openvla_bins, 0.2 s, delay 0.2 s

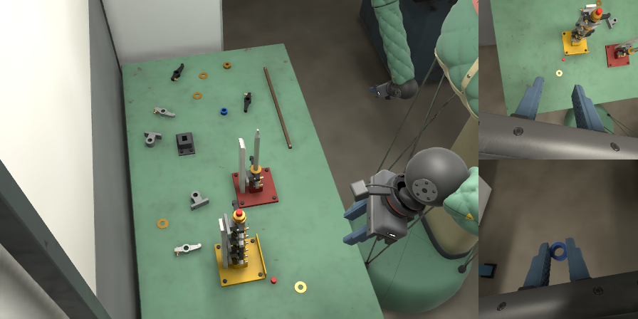R 582 -304 2075, -31 -13 94, 90 -35 25, 22. L 204 123 881, -42 46 78, 15 -81 57, 40. Base. Camera 1981, 0 -58 -82

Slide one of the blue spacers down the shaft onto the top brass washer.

107 136 90 127 110 105 34 128 128 128 128 128 128 92 128 128 128
